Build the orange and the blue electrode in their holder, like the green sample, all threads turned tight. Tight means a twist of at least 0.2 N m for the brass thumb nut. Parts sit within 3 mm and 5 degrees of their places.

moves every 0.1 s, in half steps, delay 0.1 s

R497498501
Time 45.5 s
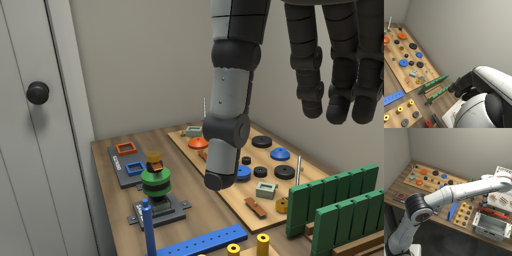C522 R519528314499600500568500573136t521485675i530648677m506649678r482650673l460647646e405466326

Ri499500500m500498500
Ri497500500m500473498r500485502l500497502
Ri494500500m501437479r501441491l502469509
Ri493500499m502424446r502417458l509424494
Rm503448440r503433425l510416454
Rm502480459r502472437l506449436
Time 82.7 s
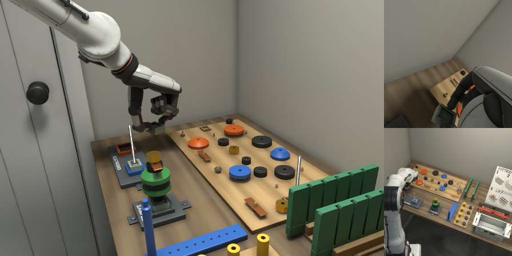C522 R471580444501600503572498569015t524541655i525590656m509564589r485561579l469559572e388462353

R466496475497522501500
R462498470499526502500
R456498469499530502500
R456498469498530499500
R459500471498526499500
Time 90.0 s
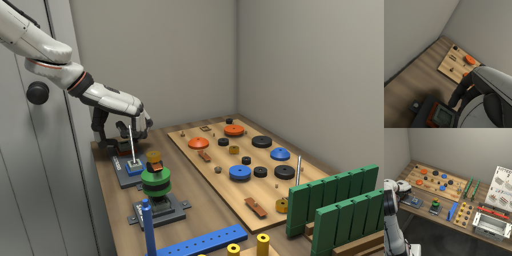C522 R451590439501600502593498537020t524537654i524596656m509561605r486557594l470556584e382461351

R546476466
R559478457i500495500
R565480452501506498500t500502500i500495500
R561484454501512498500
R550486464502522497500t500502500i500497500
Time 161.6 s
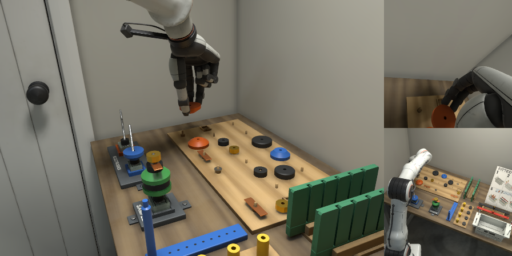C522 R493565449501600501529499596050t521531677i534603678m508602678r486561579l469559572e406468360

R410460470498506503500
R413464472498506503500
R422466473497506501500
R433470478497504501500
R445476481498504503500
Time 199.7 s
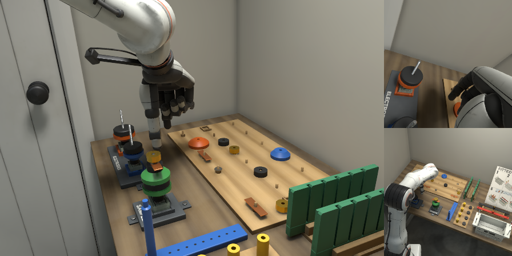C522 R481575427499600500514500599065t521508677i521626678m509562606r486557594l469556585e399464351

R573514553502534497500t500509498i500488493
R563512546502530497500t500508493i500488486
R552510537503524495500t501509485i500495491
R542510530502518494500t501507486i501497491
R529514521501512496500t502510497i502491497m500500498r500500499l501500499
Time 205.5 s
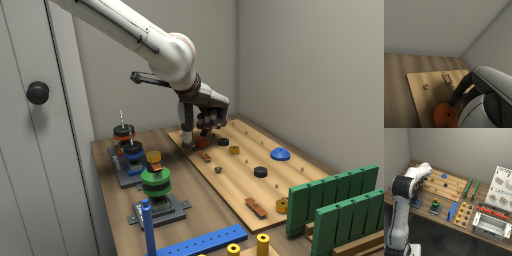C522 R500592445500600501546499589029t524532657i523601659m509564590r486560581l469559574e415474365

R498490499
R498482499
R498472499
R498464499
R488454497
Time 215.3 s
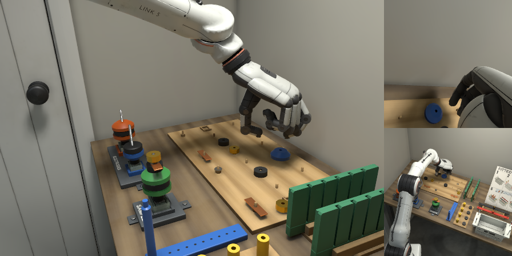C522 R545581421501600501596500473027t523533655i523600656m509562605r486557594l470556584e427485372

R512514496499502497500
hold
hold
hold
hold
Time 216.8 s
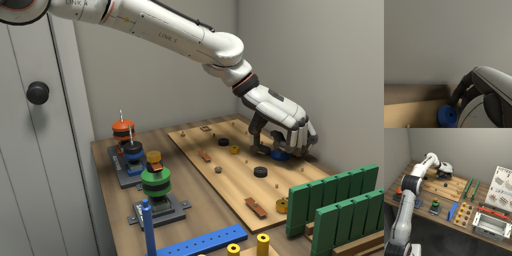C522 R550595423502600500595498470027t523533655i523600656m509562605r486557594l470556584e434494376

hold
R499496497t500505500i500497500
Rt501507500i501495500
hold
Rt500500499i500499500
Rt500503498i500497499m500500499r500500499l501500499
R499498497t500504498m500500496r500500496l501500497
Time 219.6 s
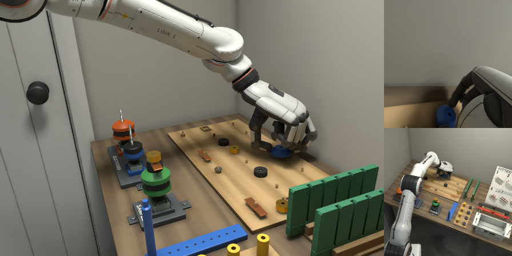C522 R550591423502600500595498470023t524536655i524597656m509564590r485561580l469559573e433493376

R476454494500498500500
R452452490
R425456487500496500500
R406464484502494501500
R396468480502494501500
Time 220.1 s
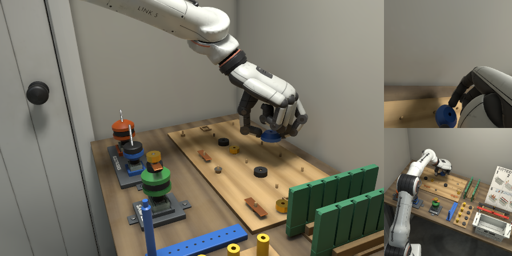C522 R541580421503600500596498472023t524536655i524597656m509564590r485561580l469559573e424482371

R393468480501494503500
R392468479501494503500
R394468479501494503500
R392468479501494503500
R393468480501494503500
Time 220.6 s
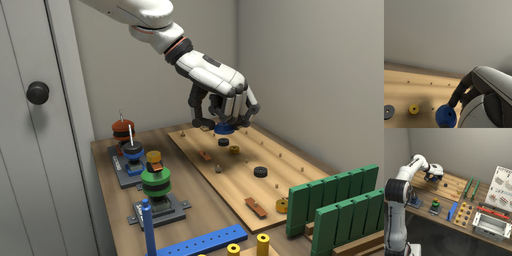C522 R512571416504600502597497477023t524536655i524597656m509564590r485561580l469559573e401466359

R392468479501494503500
R393468478501494503500
R396468480502494504500
R399470482502494504500
R411474482499496504500
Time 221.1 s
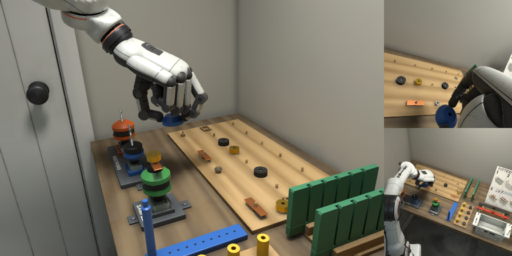C522 R483563411504600504598496483023t524536655i524597656m509564590r485561580l469559573e378460342

R422476485499496504500
R436482489499496504500
R446488491499496504500
R464498493
R477508495
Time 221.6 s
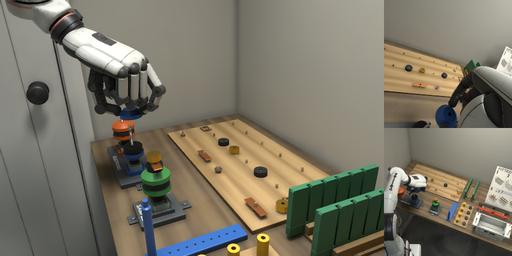C522 R464557407504600505599497487023t524536655i524597656m509564590r485561580l469559573e365461327

R489508498
hold
R500500500
hold
hold
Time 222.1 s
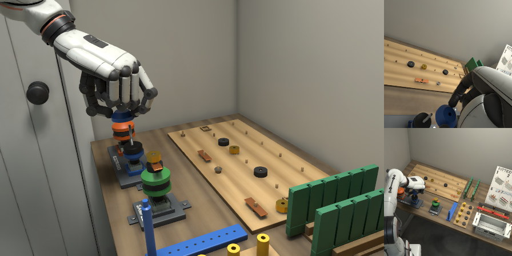C522 R460558406503600505599498487023t524536655i524597656m509564590r485561580l469559573e364462326

hold
R504506512
R506514523501500498500
R506518528
R505514522
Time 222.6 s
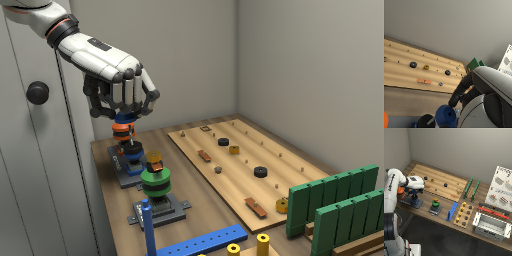C522 R461560410503600505599498487023t524536655i524597656m509564590r485561580l469559573e366461328

R504512512
R501510506
R501506503
R500502500501500498500
hold
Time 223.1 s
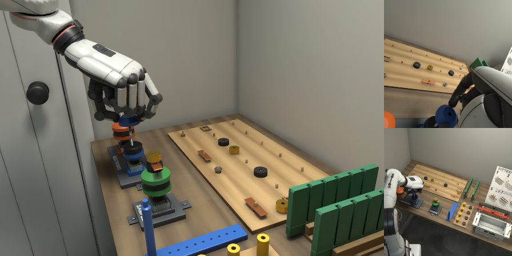C522 R462563413503600505599497487023t524536655i524597656m509564590r485561580l469559573e369460332

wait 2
R501500498
R501502498
R499506497
R498506499
R500504500
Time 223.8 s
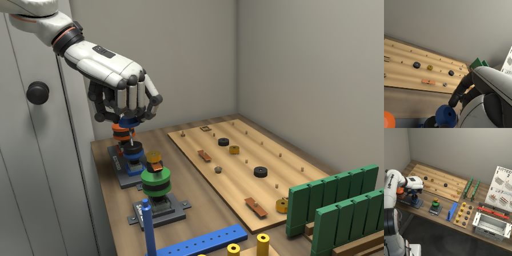C522 R462564412504600505599497487023t524536655i524597656m509564590r485561580l469559573e369460332

R500504500
hold
hold
hold
R501516498
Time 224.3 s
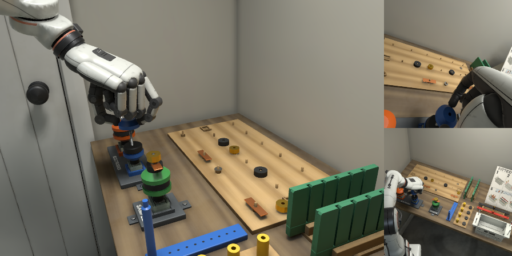C522 R462565413504600505599497487023t524536655i524597656m509564590r485561580l469559573e370460332

R501536498
R501544498
R498538499
R498530499
R500522500
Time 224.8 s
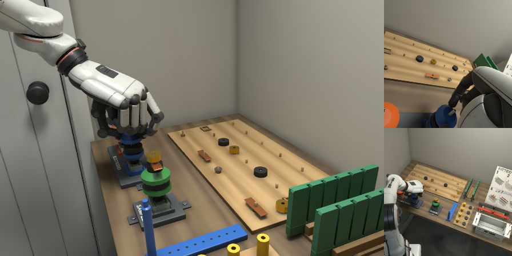C522 R462574412504600505599497487023t524536655i524597656m509564590r485561580l469559573e372460336

hold
hold
R499498497
hold
Rt500507498i501493498m500500499r500501499
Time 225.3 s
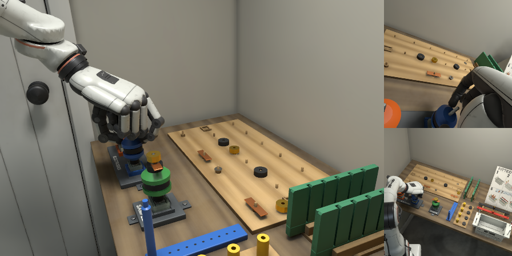C522 R462576412504600505599497487023t524536655i524597656m509564590r485561580l469559573e373460337

Rt500503499i500497499r500500499
Rt500499500i500501500m500500501r500499500
Rt500498500i500502500m500500501r500500501
Rt500497500i500503500
Rt499495502i499505502m500499504r500499502l500499502
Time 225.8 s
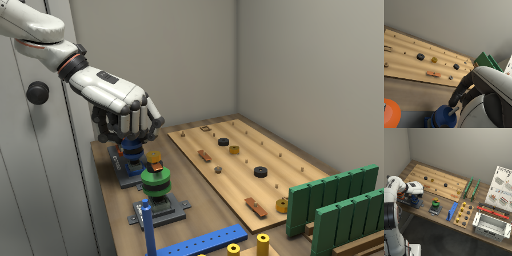C522 R462576412504600505599497487024t524535655i524598657m509564590r486560580l469559573e373460337

Rm500499508r500500505l501496504
Rm500500508r500500506l501497507
Rm500500508r500499504l501499504
Rm500499507r500499503l501500503
Rr500500503l501500502
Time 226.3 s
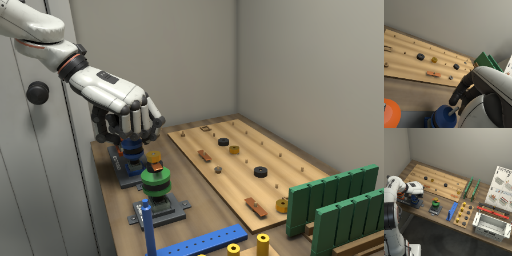C522 R462576412504600505599497487031t523530657i523602659m509563601r486559587l469556579e373460337

R500498500m500499503r500500503l501500502
Rr500500503l500500502
R500492500l500500503
R501486498r500499502
R499478497l501500502
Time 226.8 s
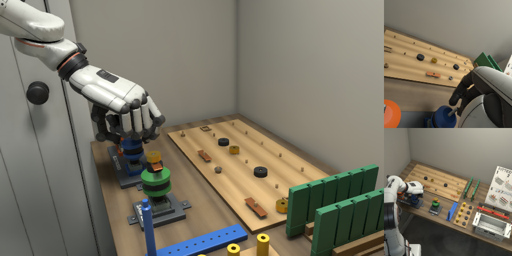C522 R462575413504600505599497487030t523530657i523602659m509562605r486559591l469556583e373460337

R499476497r500499501
R498484499r500499501
Rr500499501
R500500500r500499501
hold
hold
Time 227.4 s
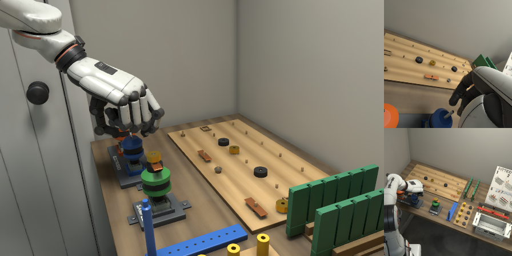C522 R462572413504600505599497487030t523530657i523602659m509562605r486557593l470556584e372460335

hold
R504480498t501505498i501495498
R512460493500498500500
R534450484500492500500t501504498
R557454475500484500500i500496499
R578458468498474499500i500496500
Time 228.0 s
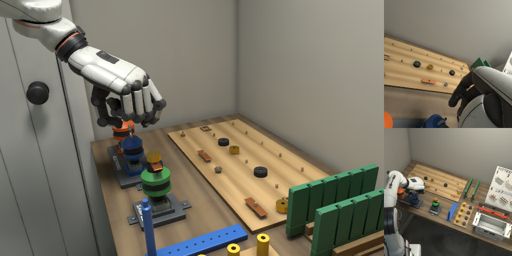C522 R465565411504600505599497489023t524535655i524598657m509562605r486557594l470556584e369460333

R591464464498468499500t500504500
R597480465498468499500t500507498i501494498m500500499r500500499l500500499
R598496471498470496500t500502500i500499500m500500501r500500501l500500501
R593516482498470496500t500502499i500496499m500500499r500500499l500500499
R589532489498470496500t500499501i499502501m500500501r500500501l500500501
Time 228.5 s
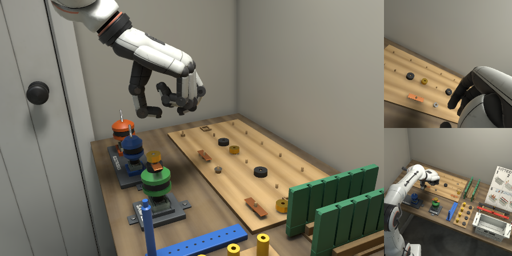C522 R486558404501600504599498515015t524540654i525592656m509562605r486557593l470556584e373460338

R586540492499472497500
R583542494501474496500
R577542495501474496500i500501500
R579544497499474497500
R578544498499474497500
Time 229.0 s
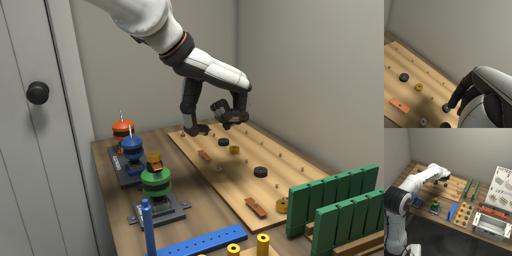C522 R512569402501600502590498544017t524539655i524594657m509561606r486557594l469555585e395463347

R573544498499474497500
R568540499499476497500
R559536501501478498500
R548532500501482498500
R531528501502490497500
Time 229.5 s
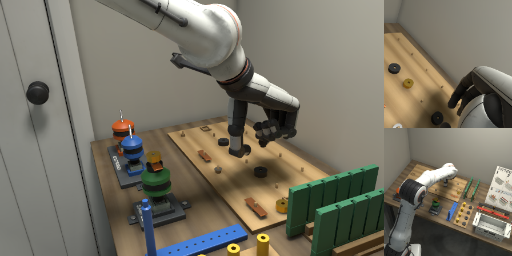C522 R531580401500600501577499564017t524539655i524594657m509561606r486557594l469555585e418472351

R516524501
R504514501501500498500
R500506500
hold
hold
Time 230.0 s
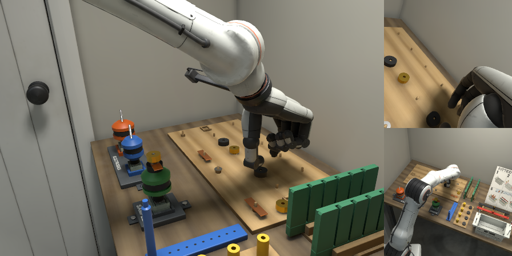C522 R537585401501600501574498568017t524539655i524594657m509561606r486557594l469555585e424476351

hold
hold
R497498501
R496498502
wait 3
R492510502
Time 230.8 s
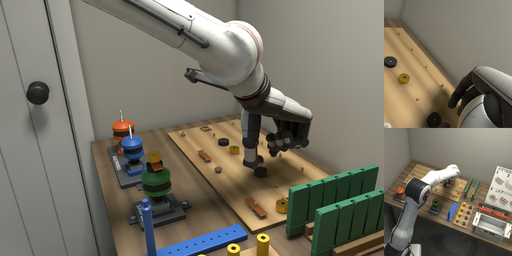C522 R536585402501600502574498567017t524539655i524594657m509561606r486557594l469555585e424476351

R486524507
R487532508
R492528505
R494524501
R497518501
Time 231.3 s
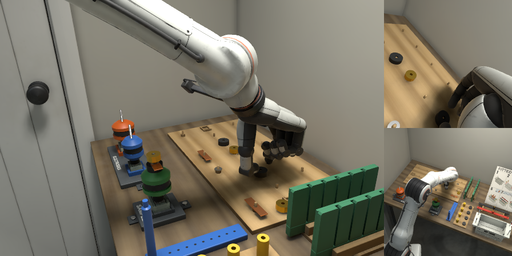C522 R534591403501600502574498568017t524539655i524594657m509561606r486557594l469555585e425477352

R498508499498500499500
hold
hold
hold
R500498500t500503500i500497500
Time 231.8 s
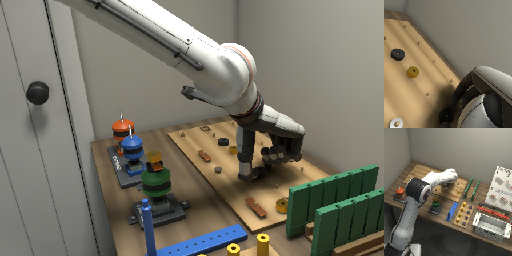C522 R534594403502600501574498568017t524539655i524594657m509561606r486557594l469555585e426478353

R500500500t500505500i500495500
Ri501495500
Ri501495500
Rt500497500i500495500
Rt501499499i500498499m500500499r500500499l501500499
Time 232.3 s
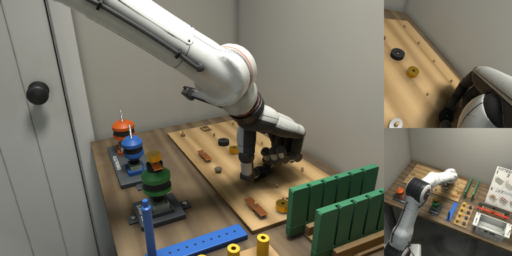C522 R535594403502600501574498568011t524543655i525589657m509561606r486557594l469555585e426478353

Rt501503498i500498498m500500497r500501497l501500497
Rt501506497i501496497m500499495r500500496l501501496
Rt500505498m500500495r500500496l501501496
Rt500506499i501495499m500500495r500500496l501501496
Rm500500495r500500496l501501497
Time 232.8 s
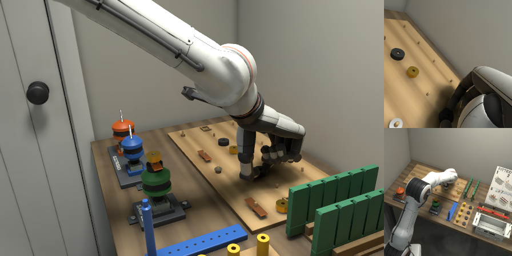C522 R535594403502600501574498568010t524543653i525587656m509561600r486557589l470556580e426478353

Rm500500496r500501496l500501497
Rt501506498i501494497m500500496r500501496l500500497
Ri501493497m500500496r499501496l500501497
Rm500500496r499501496l500501497
hold
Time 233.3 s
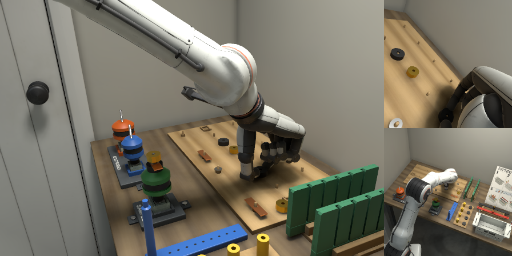C522 R535594403502600501574498568009t524544654i525587656m509561593r486558583l470558575e426478353

Ri501494498m500502498r500502497l500501498
R500496500
R498490499
R498482499m500501499r499502499l500500499
R498470499
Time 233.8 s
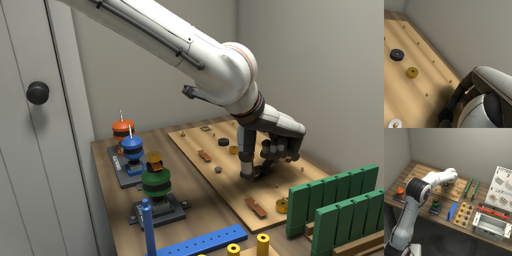C522 R535593403501600501574498568010t525544654i525587657m509563590r486560580l469559573e426478353

R494460501
R477454509500498500500
R457452518500494500500
R434456528500490500500
R415462538500486500500
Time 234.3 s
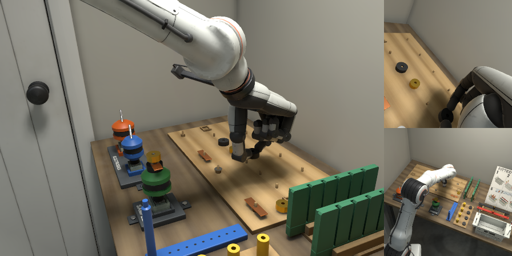C522 R529582406502600501572498570010t525544654i525587657m509564589r485561579l468559572e420473352

R406466541499484502500
R402466544501484503500
R403466542501484503500
R403466542499484502500
R403468542499484502500
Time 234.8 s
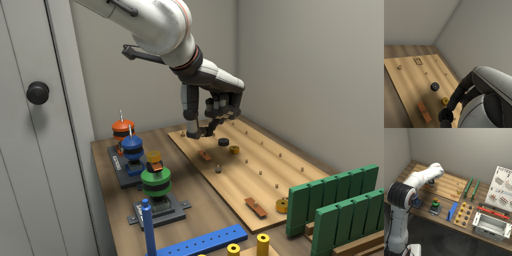C522 R504573417503600501561497579010t525544654i525587657m509564589r485561579l468559572e402465350

R403466542501484503500
R404466540501484503500
R403466542501484503500
R409468541501484503500
R412468540501484503500
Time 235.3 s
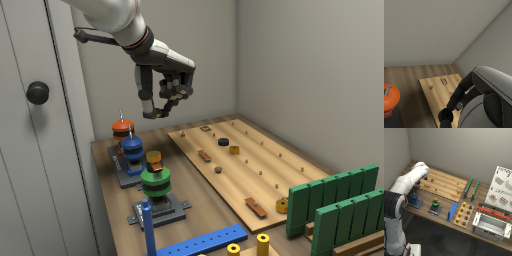C522 R478564429503600501549498587010t525544654i525587657m509564589r485561579l468559572e385461345

R422472535499486504500
R430474531501488503500
R443480525501492503500
R451486520501492503500
R467498514
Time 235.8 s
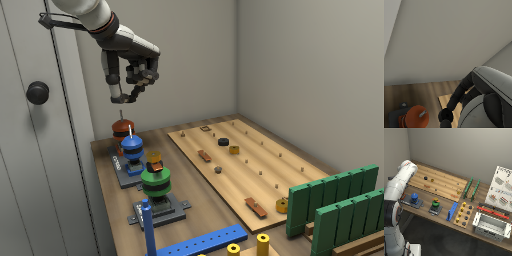C522 R459558437502600501540498592010t525544654i525587657m509564589r485561579l468559572e375460340

R480508508
R493508503
R497502501
hold
hold
hold
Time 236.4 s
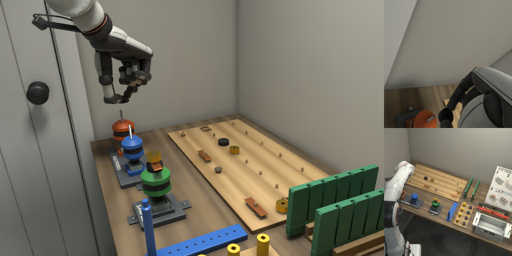C522 R455559439501600501538498592010t525544654i525587657m509564589r485561579l468559572e375460339

hold
R501500498
R502500497
hold
R501500498
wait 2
R490510505
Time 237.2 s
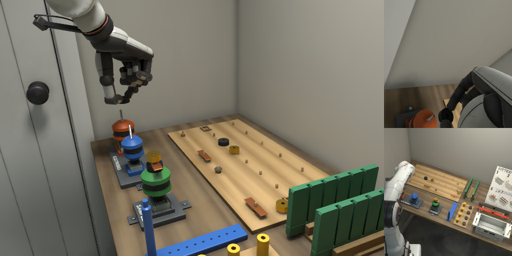C522 R455559439501600501538498592010t525544654i525587657m509564589r485561579l468559572e375460339

R479520510497500501500
R482522510
R491516503
R496508499
hold
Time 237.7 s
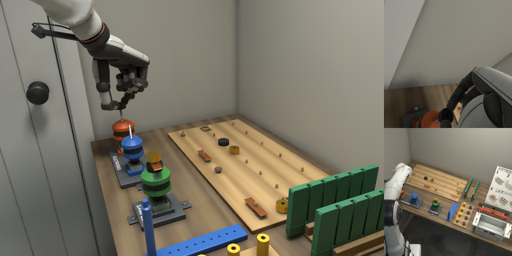C522 R452564440501600500538500592010t525544654i525587657m509564589r485561579l468559572e376460340

hold
hold
R501502498
R501504498
R498506499
R498504499
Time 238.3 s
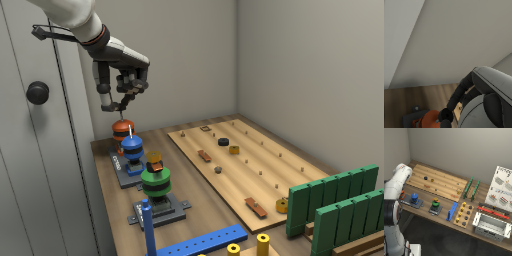C522 R452564440501600500538500592010t525544654i525587657m509564589r485561579l468559572e376460340

R499504497
R501504498
hold
hold
hold
R499516497
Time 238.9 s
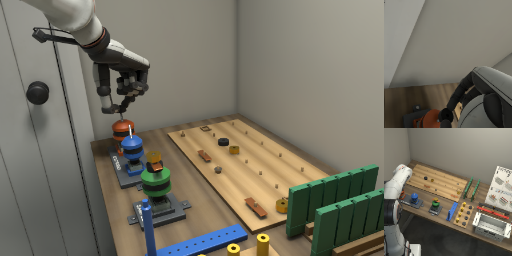C522 R452565440501600500538500592010t525544654i525587657m509564589r485561579l468559572e376460341

R501532498
R500534500
R498524499
R499512497
hold
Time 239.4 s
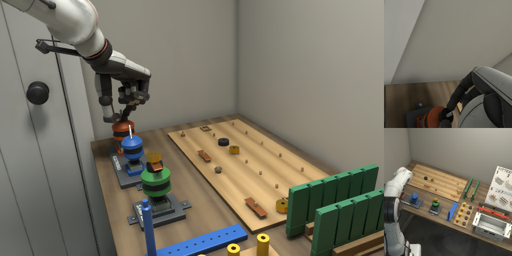C522 R452571441501600500538500592010t525544654i525587657m509564589r485561579l468559572e378460343

hold
hold
Rt500503499i501497498
R498498499t500500499i500499500
Rt500499500i500501500
Rt500499500i499502500
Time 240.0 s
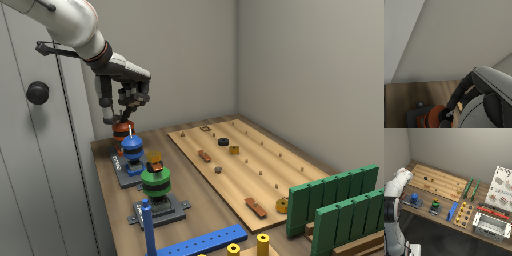C522 R452572440501600500538500592012t524542654i525588657m509564589r485561579l468559572e378460343

Rt500498500i500502500
Rt500497500i500503500
Rt500495500i500505500m500499506r500498505l501498504
Rt500498500m500499508
Rm500500508r500497509l501497508
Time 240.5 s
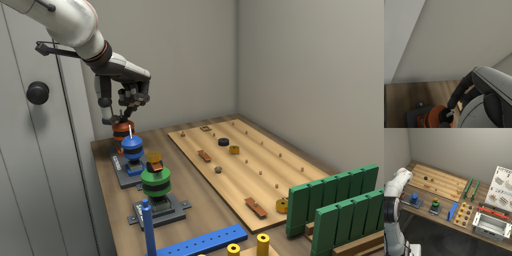C522 R452572440501600500538500592018t524538654i525593657m509563593r485560582l469558574e378460343

Rm500500508r500499506l501499505
Rm500499507r500501505
Rm500499506r500500503l501500502
Rr500500503l501500502
Rl500500502
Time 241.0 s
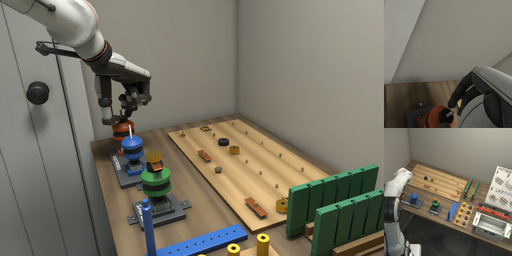C522 R452572440501600500538500592018t524538654i525594657m509562605r486559591l469556581e378460343

Rr500499502l500500502
R508496498t500501501l501500502
R523494501500502500500r500499501
R542496501t500501500l501500501
R559502501500504500500
R577508500500506500500
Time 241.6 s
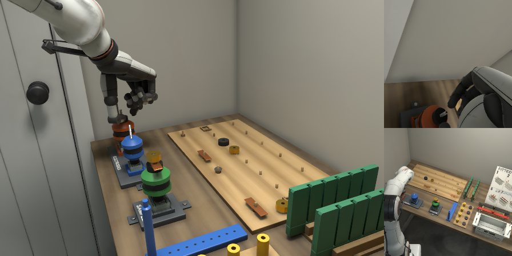C522 R457572441501600500539500592017t524539655i525594657m509562605r486557593l470556584e381460345

R590514501503506499500
R596516503503506499500
R602518502501508498500
R599516502501508498500
R600516501502508497500
